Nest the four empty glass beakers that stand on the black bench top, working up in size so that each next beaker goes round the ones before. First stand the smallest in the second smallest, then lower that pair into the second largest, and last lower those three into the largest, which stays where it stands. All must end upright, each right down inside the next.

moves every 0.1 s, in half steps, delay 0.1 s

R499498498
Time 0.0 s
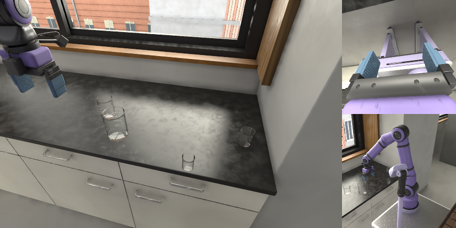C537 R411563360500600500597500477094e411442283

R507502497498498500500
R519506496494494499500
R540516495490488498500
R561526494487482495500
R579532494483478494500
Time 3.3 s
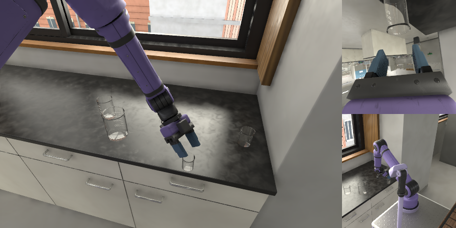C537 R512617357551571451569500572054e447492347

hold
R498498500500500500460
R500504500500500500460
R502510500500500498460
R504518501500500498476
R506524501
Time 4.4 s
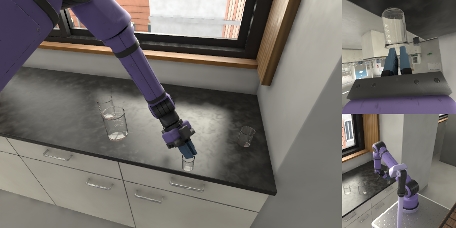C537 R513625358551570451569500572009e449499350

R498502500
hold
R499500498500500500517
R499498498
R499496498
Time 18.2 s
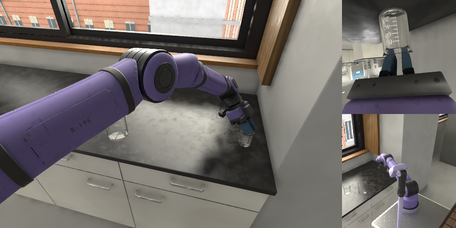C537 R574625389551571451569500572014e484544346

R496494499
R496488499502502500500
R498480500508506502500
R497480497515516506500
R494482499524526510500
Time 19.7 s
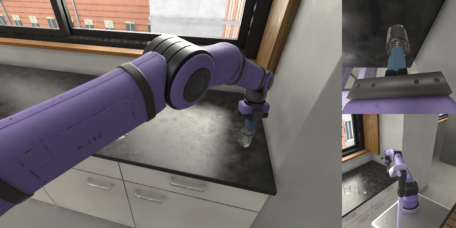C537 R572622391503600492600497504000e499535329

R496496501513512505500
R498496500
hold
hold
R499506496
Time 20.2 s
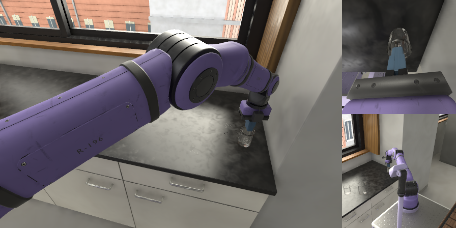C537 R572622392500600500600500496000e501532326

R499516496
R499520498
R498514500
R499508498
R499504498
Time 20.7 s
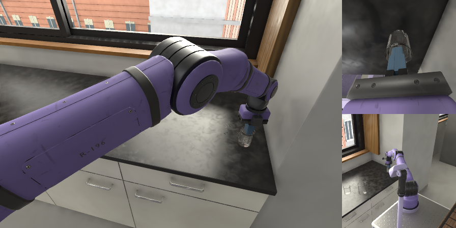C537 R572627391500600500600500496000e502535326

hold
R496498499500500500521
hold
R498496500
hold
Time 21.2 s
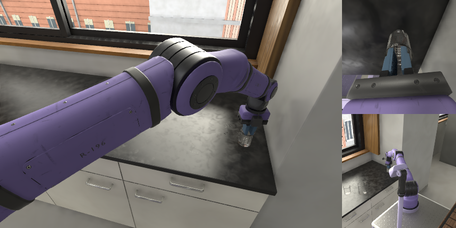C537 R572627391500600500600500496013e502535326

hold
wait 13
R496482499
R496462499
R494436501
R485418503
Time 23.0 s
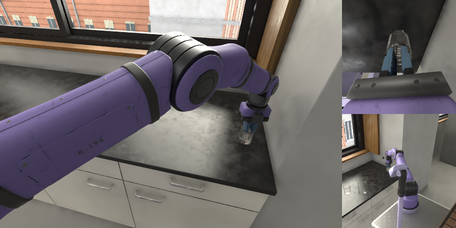C537 R572622391500600500600500496014e501533326

R470406507
R450408513
R429424520
R414444527
R402468531
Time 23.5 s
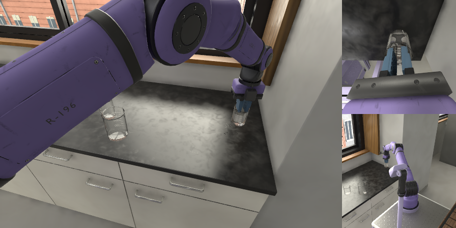C537 R559600395500600500600500496014e494512325

R396482531e456446510
R398492532
R398494532
R396496531
R394496531
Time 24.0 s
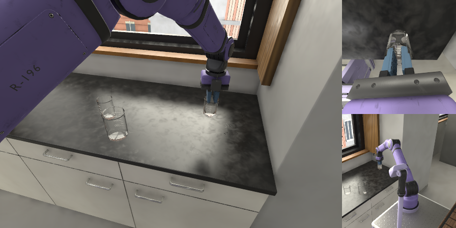C537 R531597404500600500600500496014e481497328

R396496531
R398496532
R396496533
R396496531
R396496531
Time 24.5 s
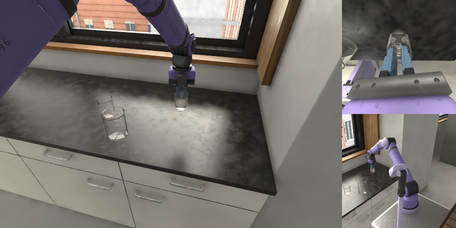C537 R502597413500600500600500496014e467490334

R398496532
R398498532
R396496533
R396496533
R398496532
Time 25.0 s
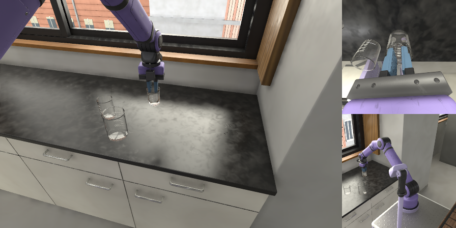C537 R474597422500600500600500496014e452486340

R398496532
R398496532
R396498531
R398498532
R403496529
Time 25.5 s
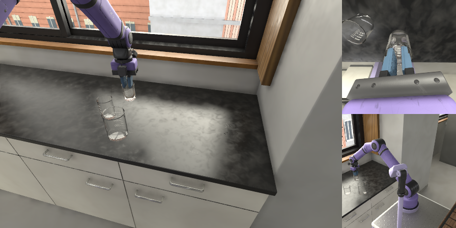C537 R445597431500600500600500496014e437487346

R414496525
R438498518
R460498511
R481496504
R494496501
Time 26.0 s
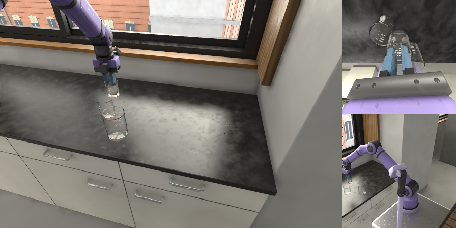C537 R428597437500600499600500496014e427489350

hold
hold
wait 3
R503496497
hold
hold
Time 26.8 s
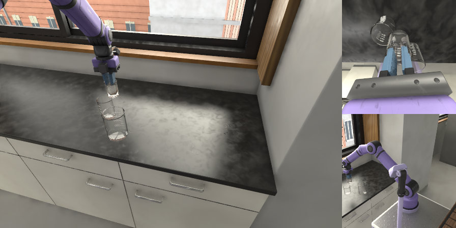C537 R428597437500600500600500496014e426489350

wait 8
R488498499
R475498500
R460496505
R449498507
R454504506
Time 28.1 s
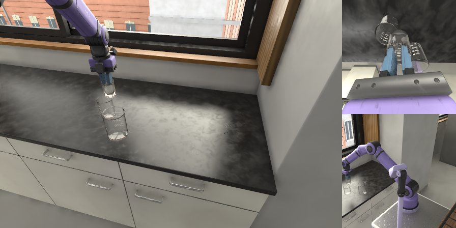C537 R423597438500600500600500496014e424489351

R466512504
R483518502
R492524498
R501532496
R500542498
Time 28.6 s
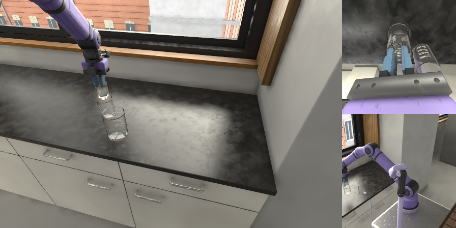C537 R415602439500600499600500496014e420492353

R500558498
R499576496
R500572498
R500558498
R499540498
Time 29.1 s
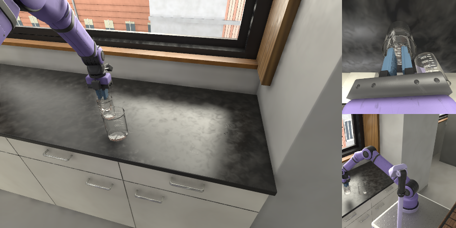C537 R415619439500600499600500496014e420502359

R499522498
R500508498
hold
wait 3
R498496500
hold
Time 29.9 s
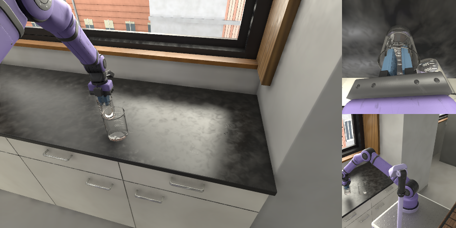C537 R415626439500600500600500496014e420506361

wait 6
R498498500
R498500500502500500493
R499500498
hold
hold
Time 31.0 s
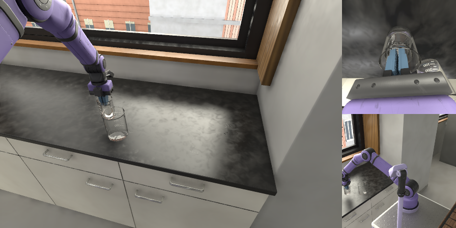C537 R415626439500600500600500496004e419506361

R500496498
R500486498
R499474498
R499478498
hold
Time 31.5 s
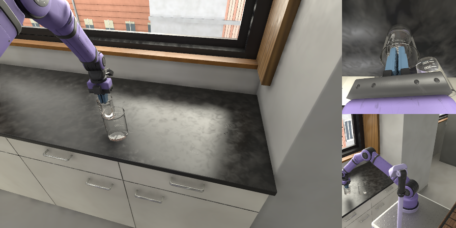C537 R415623439500600501600500496004e419504360

hold
R500498498500500500540
R500500498
hold
hold
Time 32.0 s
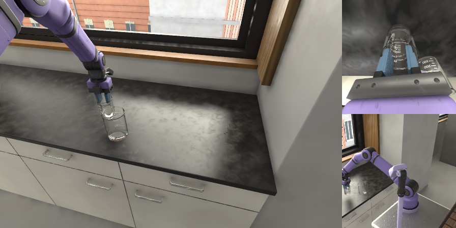C537 R415623439500600500600500496035e420504360

hold
hold
hold
hold
hold
hold
hold
R500500498
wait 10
R499484498
R499466498
R500436498
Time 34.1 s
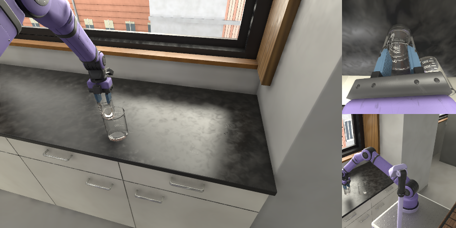C537 R415622439499600500600501496036e420503360

R501414496e504452472
R499398485e507440463
R500396473
R501404453
R501420433
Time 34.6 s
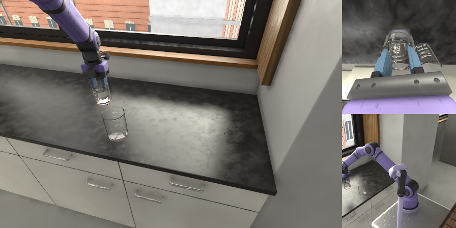C537 R415599436500600500600500496036e420488351

R503442418
R503462417
R503482433
R500492455
R499498477
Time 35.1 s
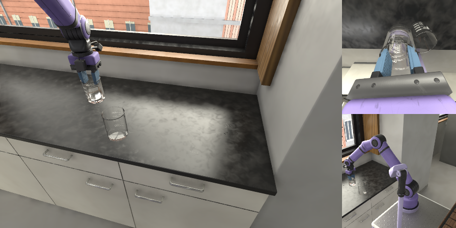C537 R416586416500600501600500496036e421470335

hold
R500498498
hold
hold
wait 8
R510496492
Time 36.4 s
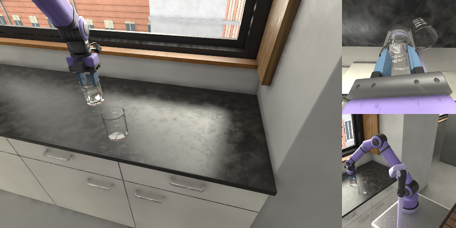C537 R416586414500600500600500496036e421469334

R522496485
R541496475
R555496466
R565496460
R564498462
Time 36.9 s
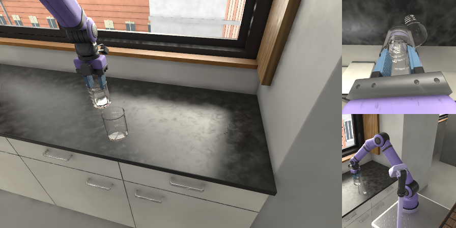C537 R427586408500600500600500496036e425467331

R548506470
R529514480
R512520491
R503524495
R499528498
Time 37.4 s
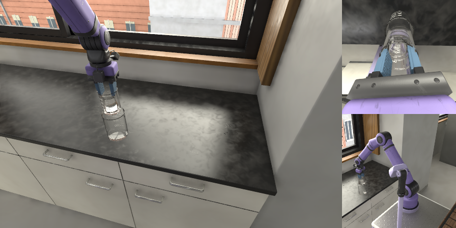C537 R436590403500600500600500496036e430466328

R499536498
R500552498
R499568498
R499578498
R499578498
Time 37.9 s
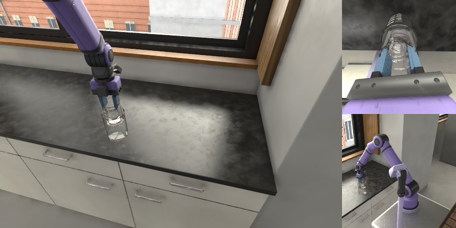C537 R436606403500600500600500496036e432473336

R500566498
R499552498
R499534498
R499520498
R500506500
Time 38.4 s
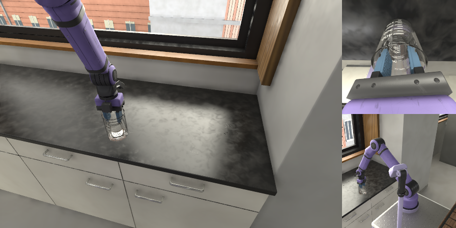C537 R436621403500600500600500496036e433484345

hold
hold
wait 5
R499498498500500498491
hold
hold
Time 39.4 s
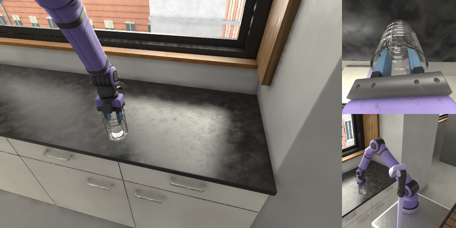C537 R436622403500600500600500496029e433484346

R500498498
hold
R500488498
R500474498
R499450498
R498424500500500500540
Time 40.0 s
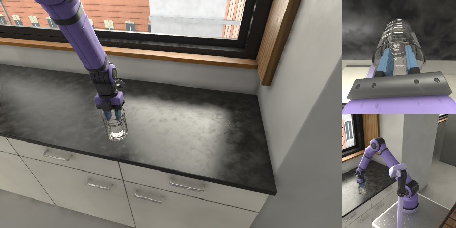C537 R437618403500600500600500496027e432483344

R496408489500500500540
R494400474500500500540
R492410457500500500531
R489426440
R489448442
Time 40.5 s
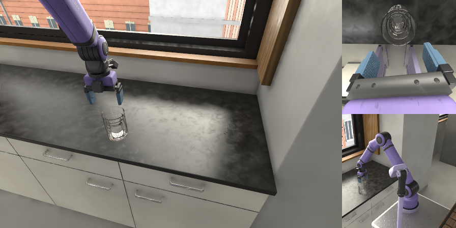C537 R435594396500600501600500496094e430467329

R490468456
R493484476
R498492491
hold
hold
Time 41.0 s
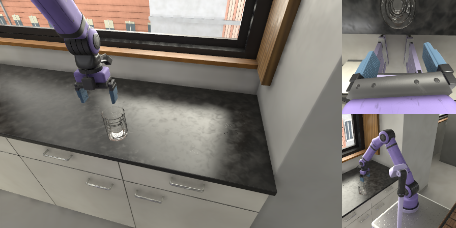C537 R434588388500600500600500497094e428459320

hold
hold
R499498498
hold
hold
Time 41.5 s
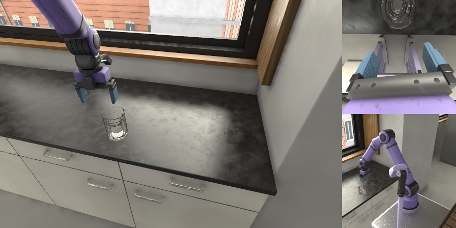C537 R434588388500600500600500497094e428459320

hold
hold
hold
hold
hold
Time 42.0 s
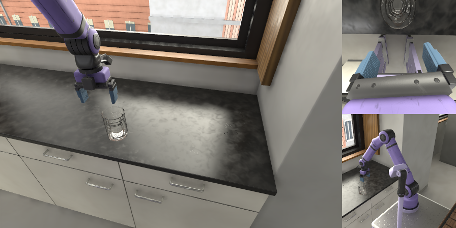C537 R434588388500600500600500497094e428459320

done
